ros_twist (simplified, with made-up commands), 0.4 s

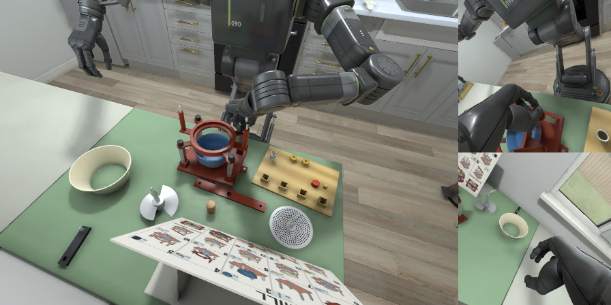R 413 -374 231, 0 0 -100, 100 -1 0, 34, tips 15 22 124, 24 71 125, 7 71 125, -10 40 66, -22 39 60. L 405 94 129, 0 -2 -100, 71 70 -1, 0, tips 27 -51 118, 22 -60 126, 2 -50 121, -10 -43 56, -22 -42 51. Base. Camera 866 191 562, -62 -19 -76, -32 95 3

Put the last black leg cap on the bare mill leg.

right_twist: {linear: {x: -0.001, y: 0.000, z: 0.001}, angular: {x: 0.00, y: 0.00, z: 0.00}}
right_gripper: {position: 0.034}
right_thumb: {thumb_x: 0.000, thumb_y: 0.000, thumb_z: 0.000}
right_index: {index_x: 0.000, index_y: 0.000, index_z: 0.000}
right_middle: {middle_x: 0.000, middle_y: 0.000, middle_z: 0.000}
right_ring: {ring_x: 0.000, ring_y: 0.000, ring_z: 0.000}
right_little: {little_x: 0.000, little_y: 0.000, little_z: 0.000}
left_twist: {linear: {x: 0.001, y: -0.001, z: 0.004}, angular: {x: 0.00, y: 0.00, z: 0.00}}
left_gripper: {position: 0.000}
left_thumb: {thumb_x: -0.013, thumb_y: 0.027, thumb_z: 0.022}
left_index: {index_x: 0.001, index_y: -0.010, index_z: 0.008}
left_middle: {middle_x: 0.002, middle_y: -0.007, middle_z: 0.008}
left_ring: {ring_x: 0.000, ring_y: 0.000, ring_z: 0.000}
left_little: {little_x: 0.000, little_y: 0.000, little_z: 0.000}
cmd_vel: {linear: {x: 0.000, y: 0.000}, angular: {z: 0.000}}
